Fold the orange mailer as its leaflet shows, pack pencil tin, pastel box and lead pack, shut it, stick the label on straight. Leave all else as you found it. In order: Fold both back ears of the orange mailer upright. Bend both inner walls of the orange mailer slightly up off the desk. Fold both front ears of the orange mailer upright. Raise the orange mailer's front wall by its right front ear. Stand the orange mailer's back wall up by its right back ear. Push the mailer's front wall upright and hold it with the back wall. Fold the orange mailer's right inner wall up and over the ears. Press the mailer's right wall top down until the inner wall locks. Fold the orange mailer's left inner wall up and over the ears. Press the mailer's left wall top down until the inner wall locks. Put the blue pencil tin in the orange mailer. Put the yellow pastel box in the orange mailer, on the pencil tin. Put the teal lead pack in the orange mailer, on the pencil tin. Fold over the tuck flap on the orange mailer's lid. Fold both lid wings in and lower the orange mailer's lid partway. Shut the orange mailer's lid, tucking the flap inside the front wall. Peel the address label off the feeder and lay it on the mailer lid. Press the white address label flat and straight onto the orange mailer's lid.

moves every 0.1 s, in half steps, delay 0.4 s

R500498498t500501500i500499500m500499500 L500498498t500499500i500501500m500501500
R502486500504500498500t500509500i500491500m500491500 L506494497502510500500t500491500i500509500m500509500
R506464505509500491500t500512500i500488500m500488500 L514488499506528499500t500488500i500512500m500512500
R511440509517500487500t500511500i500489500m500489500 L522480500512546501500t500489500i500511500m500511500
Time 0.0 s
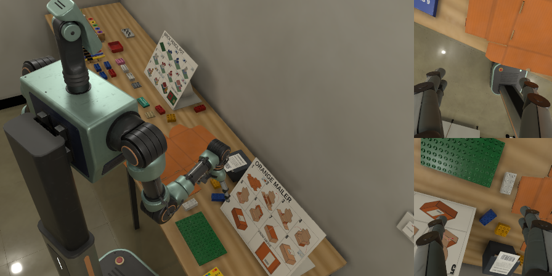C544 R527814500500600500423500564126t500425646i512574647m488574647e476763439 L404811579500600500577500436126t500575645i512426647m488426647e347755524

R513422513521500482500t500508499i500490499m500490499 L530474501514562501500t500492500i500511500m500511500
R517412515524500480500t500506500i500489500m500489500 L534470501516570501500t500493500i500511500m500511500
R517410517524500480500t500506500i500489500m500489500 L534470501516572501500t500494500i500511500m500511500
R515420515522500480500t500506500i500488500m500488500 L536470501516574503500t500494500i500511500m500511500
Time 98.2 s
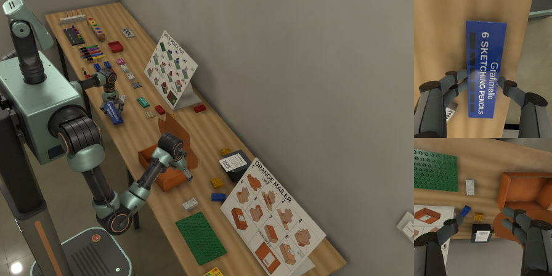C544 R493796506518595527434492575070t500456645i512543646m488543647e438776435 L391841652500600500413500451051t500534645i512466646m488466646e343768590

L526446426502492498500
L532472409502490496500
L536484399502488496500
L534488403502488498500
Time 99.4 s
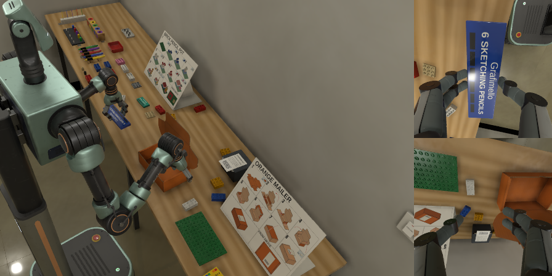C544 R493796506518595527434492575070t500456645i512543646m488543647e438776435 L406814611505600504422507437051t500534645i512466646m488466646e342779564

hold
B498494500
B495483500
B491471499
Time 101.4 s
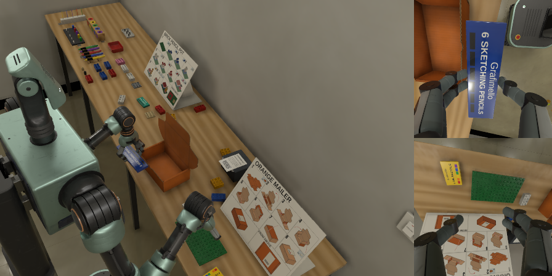C544 R520796441518595527435491576070t500456645i512543646m488543647e463776372 L435814543505600504422506437051t500534645i512466646m488466646e371780496

hold
L522500502500502500500
L547506514498504502500
L572512524498504504500
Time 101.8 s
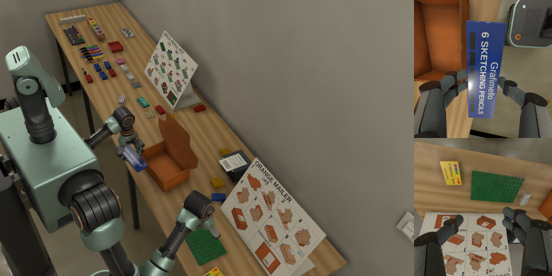C544 R519796442519595526435492576070t500456645i512543646m488543647e463776371 L434814544505600504423506437051t500534645i512466646m488466646e372780496

L591516526498504504500
L599516528498506504500
L595514526498506502500
L576510522498506502500
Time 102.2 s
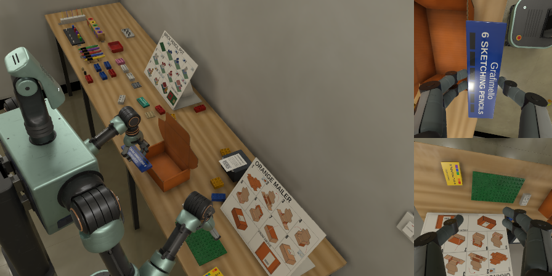C544 R519796441519595526435492576070t500456645i512543646m488543647e463776370 L441815546504600503421505438051t500534645i512466646m488466646e377779496

L554506516498504502500
L529502508
hold
hold
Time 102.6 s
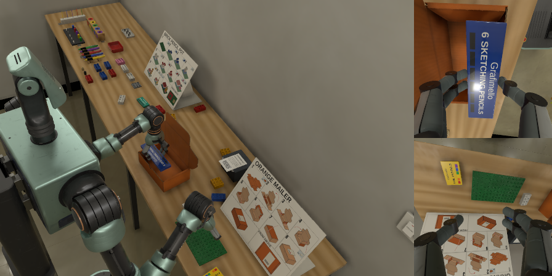C544 R520796441519595526435492576070t500456645i512543646m488543647e463776370 L463819552501600501419501442051t500534645i512466646m488466646e398773502

hold
hold
hold
hold
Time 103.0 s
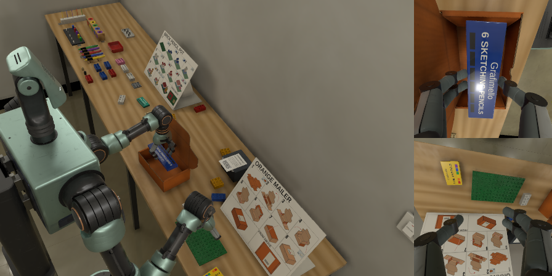C544 R519796441519595526435492576070t500456645i512543646m488543647e463776370 L468820554500600500418500443051t500534645i512466646m488466646e405768505

hold
L496498500
hold
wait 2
L500508498500498500500
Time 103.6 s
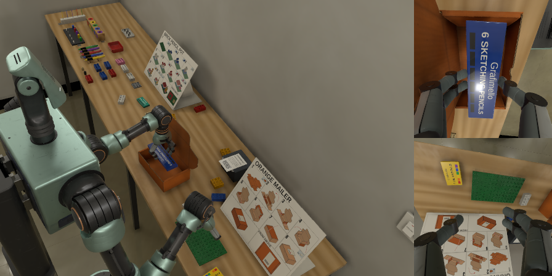C544 R519796441519595526435492576070t500456645i512543646m488543647e463776370 L468820554500600500418500443051t500534645i512466646m488466646e405768505

L504520496
L506534496500496500500
L504546496
L500554498
L498556498
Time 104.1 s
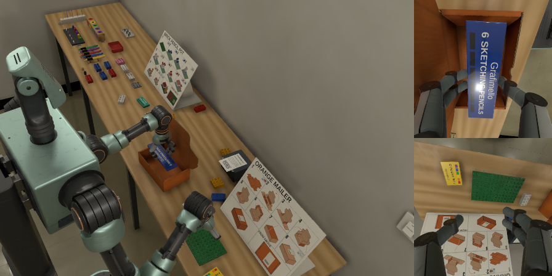C544 R519796441519595526435492576070t500456645i512543646m488543647e463776370 L468821554500600500418500442051t500534645i512466646m488466646e405768505

L498550500
L498542500
L498532500
L498524498
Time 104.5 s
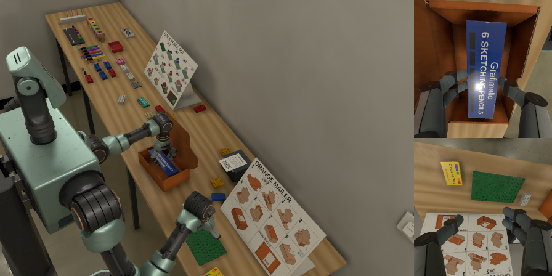C544 R519796441519595526435492576070t500456645i512543646m488543647e463776370 L469831553499600500419500441051t500534645i512466646m488466646e406768505

L498516498
L498510498
L498504500
hold
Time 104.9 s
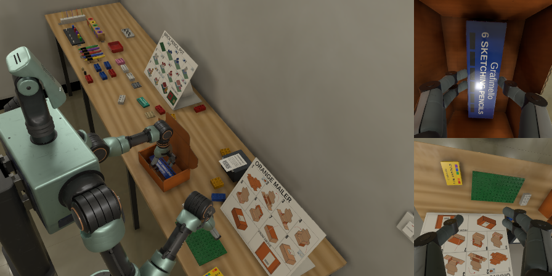C544 R519796441519595526435492576070t500456645i512543646m488543647e463776370 L469841553499600500419500441051t500534645i512466646m488466646e406767507

hold
hold
R503514488496500502500t500492500i500508500m500508500 L498498498t500491499i500508499m500508499
R508532475493500507500t500488500i500512500m500512500 L498494498t500499500i500501500m500501500
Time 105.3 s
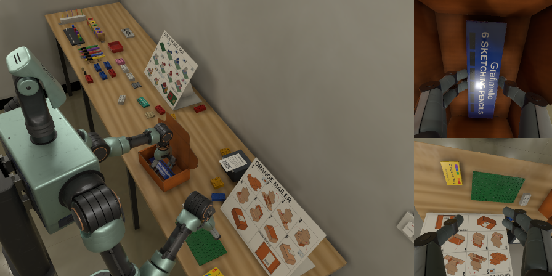C544 R519796441519595526435492576070t500456645i512543646m488543647e463776370 L469844553500600500419500441051t500534645i512466646m488466646e407767507

R511548463489502509500t500490500 L498474498t500501500i500498500m500498500
R514560453485502511500i500506500 L496450496t500502500i500497500m500497500
R514562451483502511500 L494424495t500503500i500496500m500496500
R516564448483502511500 L487406493t500506500i500494500m500494500
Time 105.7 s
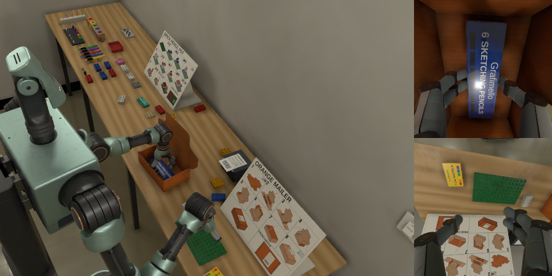C544 R520799439517595525435492576077t500452645i512546646m488546647e464776369 L469844553500600500419500441052t500535645i512466646m488466647e407767507

R516564448483502511500 L467410489500500498500
R516562452483502511500 L446424482502500498500
R513552461485502509500 L424446478502500498500
R507538469489500507500 L408468478502500498500
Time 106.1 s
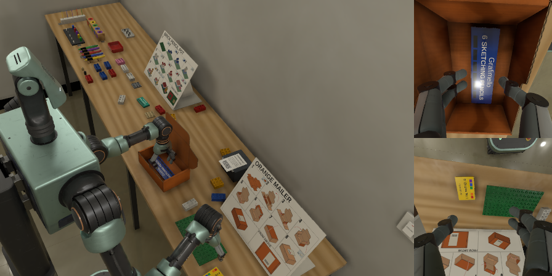C544 R523812429509599513437496577092t500445645i512554646m488554647e466773365 L468831552500600500419500441058t500538646i512463646m488463647e405769505

R503518484 L398482477504500498500
R499504494 L400486476504500496500
L416488479
L439490485502500498500
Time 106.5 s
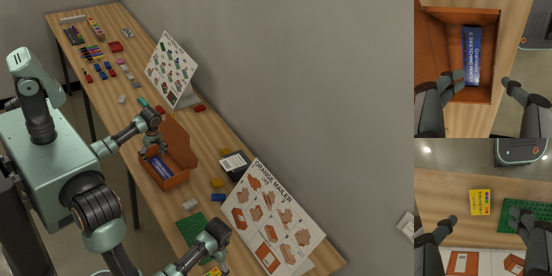C544 R527825420501600502438499579093t500445645i512554646m488554647e468773365 L456817548503600502420503441066t500542646i512459646m488459647e396774499

L469496493
hold
hold
L498498500
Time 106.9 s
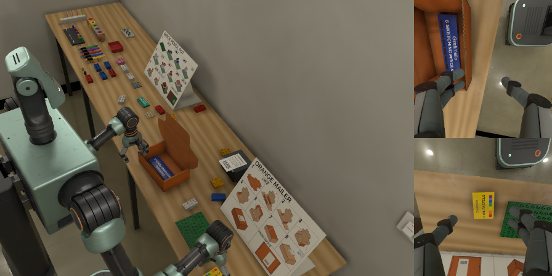C544 R527826418500600500438500578093t500445645i512554646m488554647e468773365 L437814544505600504420507441066t500542646i512459646m488459647e376780495

hold
hold
hold
hold
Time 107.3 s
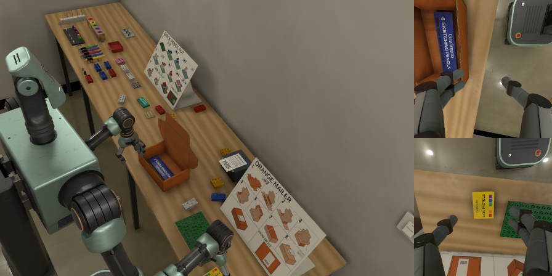C544 R527827418500600500438500578093t500445645i512554646m488554647e468773365 L435814543506600505420507441066t500542646i512459646m488459647e371780494

hold
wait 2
R498496502
hold
hold
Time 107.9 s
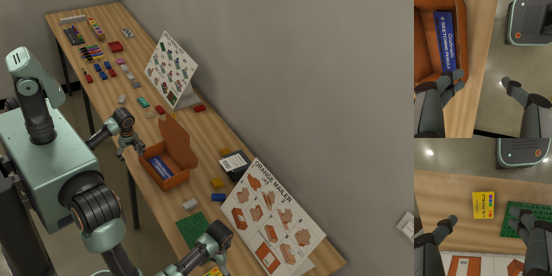C544 R527827418500600500438500578093t500445645i512554646m488554647e468773365 L435814543505600505420507441066t500542646i512459646m488459647e371780494

hold
R498516500500502500500t500506500i500495500m500495500
R498536504500504500500
R497550506500504500500i500495500
R497558506500504500500i500495500m500495500
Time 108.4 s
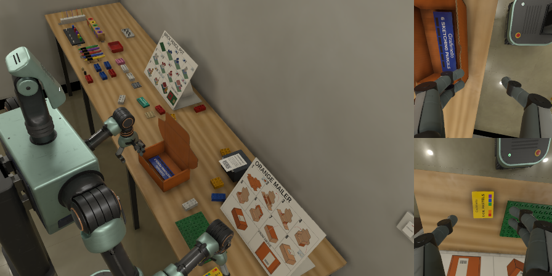C544 R527826419500600500438500578093t500445645i512554646m488554647e468773365 L435814543505600505420507441066t500542646i512459646m488459647e371780494

R496554504i500495500m500495500
R498542502t500501500
R498530500t500503500m500498500
R498520498t500502500i500497500m500498500
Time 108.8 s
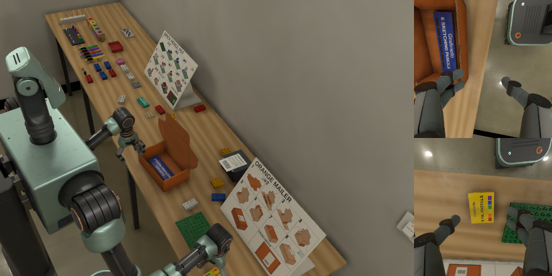C544 R527835419500600500440500580082t500450645i512550646m488550647e466775368 L435814543505600505420507441066t500542646i512459646m488459647e371780494

R498510498t500508500i500493500m500493500
Rt500501500i500499500m500498500
Ri500502500m500502500
hold
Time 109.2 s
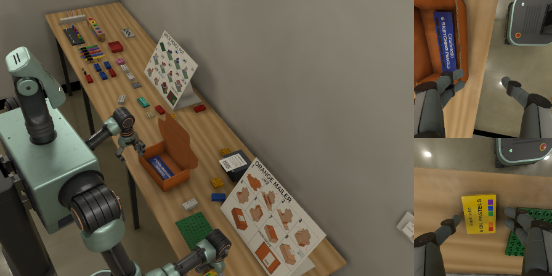C544 R527844420500600500440500580077t500452645i512545646m488546647e464776372 L435814543505600505420507441066t500542646i512459646m488459647e371780494

Rt500504500i500495500m500495500
Rt500512500i500488500m500488500
Rt500512500i500488500m500488500
Rt500500499i500501500m500501500
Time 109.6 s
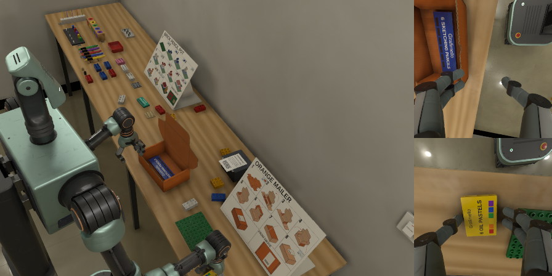C544 R527845420500600500440500580073t500454645i512544646m488544647e464776372 L435814543505600505420507441066t500542646i512459646m488459647e371780494

Rt500504499i500497499m500497499
Rt500508499i500494499m500494499
Rt500512499i500490499m500490499
hold
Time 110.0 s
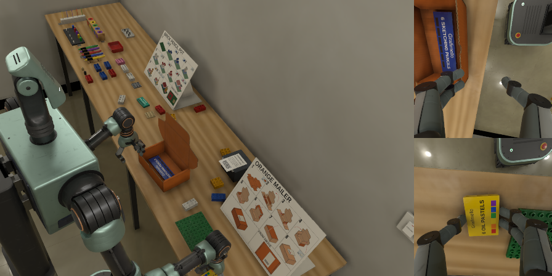C544 R527845420500600500440500580058t500461645i512536647m488537647e464776372 L435814543505600505420507441066t500542646i512459646m488459647e371780494

Rt500511498i500490499m500491499
hold
R498500500t500512498
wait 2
R498476500
R498448500
R498422498
R498406500500504500500
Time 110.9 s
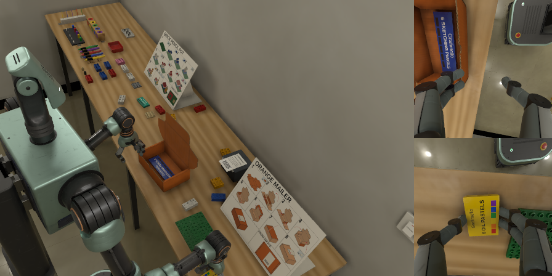C544 R527845420500600500440500580053t500464645i512534646m488534647e464776372 L435814543505600505420507441066t500542646i512459646m488459647e371780494

R493412511502522500500 L498498498
R490424521502542500500
R486446527502556500500
R485468531502560500500
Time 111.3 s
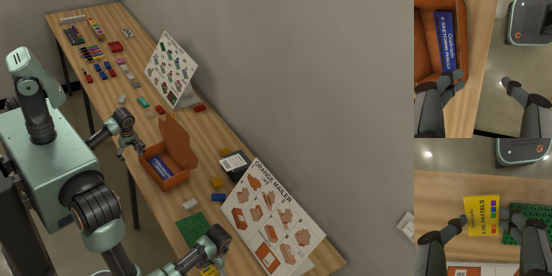C544 R527833420500600500441500581053t500464645i512534647m488534647e465775369 L435814543505600505420507441066t500542646i512459646m488459647e371780494

R483480534504562500500
R483486534504564500500
R483490532504564502500
R483492532504562500500
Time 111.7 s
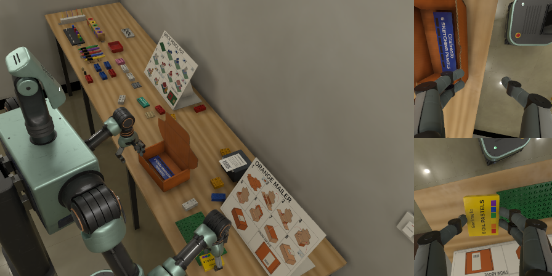C544 R525819425501600501470499595053t500464645i512534647m488534647e468774369 L435814543505600505420507441066t500542646i512459646m488459647e371780494

R483492532502562500500
R483492532502562500500
R485490533504564500500
R485492531504560500500
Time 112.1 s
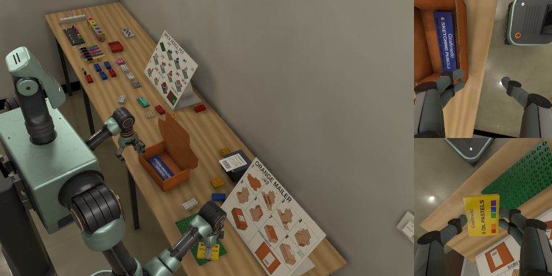C544 R521816432502600504518496598053t500464645i512534647m488534647e464777376 L435814543505600505420507441066t500542646i512459646m488459647e371780494

R486494523502550500500
R487494517502540500500
R493496509502522500500
R498498502
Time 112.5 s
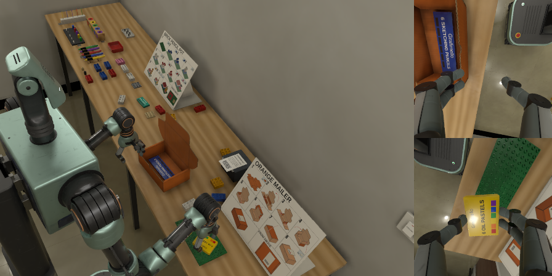C544 R518815439504600504560494579053t500464645i512534647m488534647e459779385 L435814543505600505420507441066t500542646i512459646m488459647e371780494

hold
hold
B500501500
B501506500
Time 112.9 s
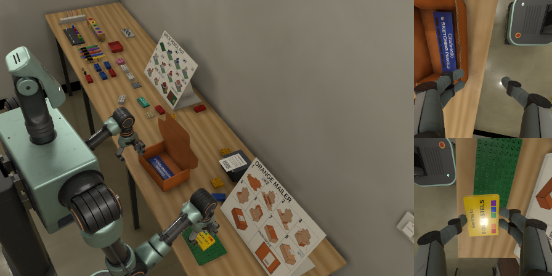C544 R516814443505600504578493562053t500464645i512534647m488534647e456780391 L435814543505600505420507441066t500542646i512459646m488459647e371780494

B502515500
R496496502 B503525500
B504536501
B506545501
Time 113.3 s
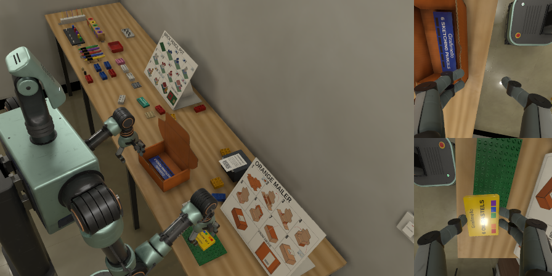C544 R516814443505600504578493563053t500464645i512534647m488534647e456780391 L435814543505600505420507441066t500542646i512459646m488459647e371780494

B507551501
B508558501
B508562501
B508566501
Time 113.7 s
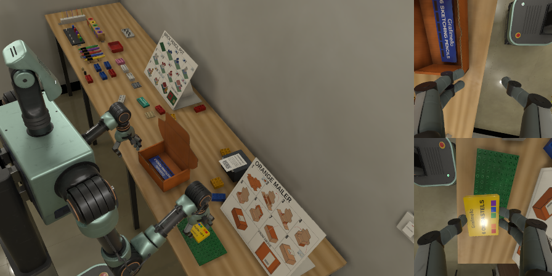C544 R510814453505600505578493563053t500464645i512534647m488534647e450780400 L428814553505600505420507441066t500542646i512459646m488459647e366780503

B508566501
B508566501
B508563501
B507558501
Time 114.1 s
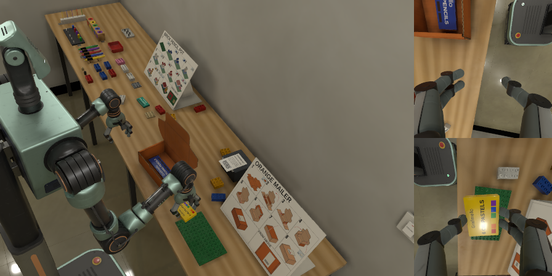C544 R496814476505600505577493563053t500464645i512534647m488534647e438780421 L414814576505600505420507441066t500542646i512459646m488459647e353780524

B507554501
B506547501
B505537501
B504529500
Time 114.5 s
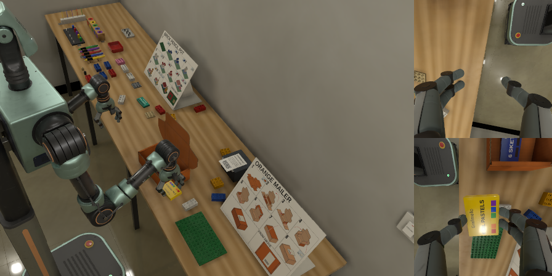C544 R480814501505600504577493563053t500464645i512534647m488534647e422780446 L398814601506600505420507440066t500542646i512459646m488459647e337780548

B502519500
B501508500
hold
hold
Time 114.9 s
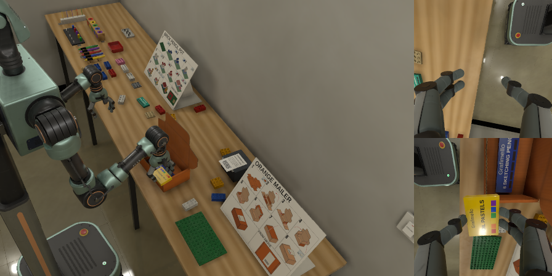C544 R470814518505600504577493564053t500464645i512534647m488534647e411780464 L387814618506600504420507440066t500542646i512459646m488459647e326780566

hold
hold
hold
R501502516
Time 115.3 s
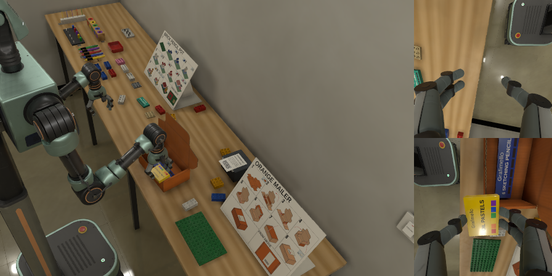C544 R468814520505600504577493563053t500464645i512534647m488534647e409780468 L386814620506600505420507440066t500542646i512459646m488459647e323780570

R507506532498502502500
R512510549496504504500
R515514561496504504500
R516516567496504502500
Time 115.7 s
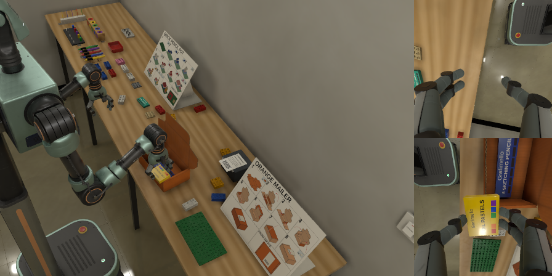C544 R468814521505600504577493563053t500464645i512534647m488534647e409780468 L386814620505600505420507440066t500542646i512459646m488459647e323780570

R514514565496504502500
R511512553498504502500
R507508538500502502500
R504502518
